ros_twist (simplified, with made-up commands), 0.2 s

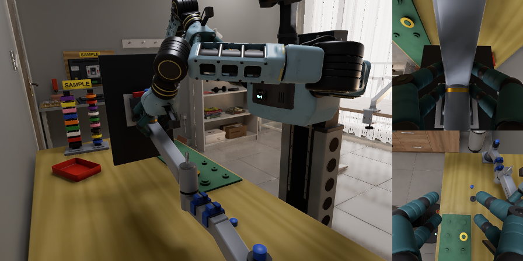R 379 34 1158, -3 65 -76, 100 4 0, 48, tips 19 -32 131, 19 32 131, -19 32 131, -19 -32 131. L 573 39 1012, 0 -67 -74, 100 0 0, 25, tips 19 21 130, 19 -21 130, -19 -22 130, -19 22 130. Base. Camera 794 665 1180, -47 -84 -27, -87 49 -4

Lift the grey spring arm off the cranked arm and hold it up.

right_twist: {linear: {x: 0.000, y: 0.000, z: 0.000}, angular: {x: 0.00, y: 0.00, z: 0.00}}
right_gripper: {position: 0.048}
right_thumb: {thumb_x: 0.000, thumb_y: 0.000, thumb_z: 0.000}
right_index: {index_x: 0.000, index_y: 0.000, index_z: 0.000}
right_middle: {middle_x: 0.000, middle_y: 0.000, middle_z: 0.000}
right_ring: {ring_x: 0.000, ring_y: 0.000, ring_z: 0.000}
left_twist: {linear: {x: 0.000, y: -0.002, z: 0.004}, angular: {x: 0.04, y: -0.03, z: -0.01}}
left_gripper: {position: 0.010}
left_thumb: {thumb_x: 0.000, thumb_y: -0.001, thumb_z: 0.006}
left_index: {index_x: 0.000, index_y: -0.002, index_z: 0.005}
left_middle: {middle_x: 0.000, middle_y: 0.000, middle_z: 0.000}
left_ring: {ring_x: 0.000, ring_y: 0.001, ring_z: 0.005}
cmd_vel: {linear: {x: 0.000, y: 0.000}, angular: {z: 0.00}}
